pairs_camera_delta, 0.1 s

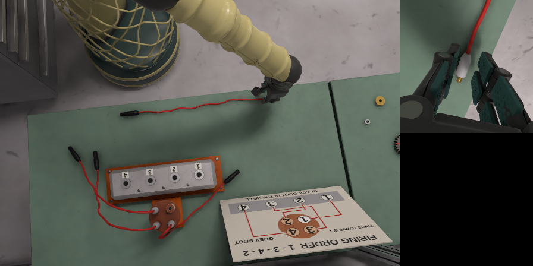R 239 -134 1165, -1 18 98, -13 -98 18, 28. Camera 1175, 0 -18 -98

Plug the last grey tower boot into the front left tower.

position x=+0 y=+3 z=+23 rotation rx=+0.0 ry=+0.1 rz=+0.2
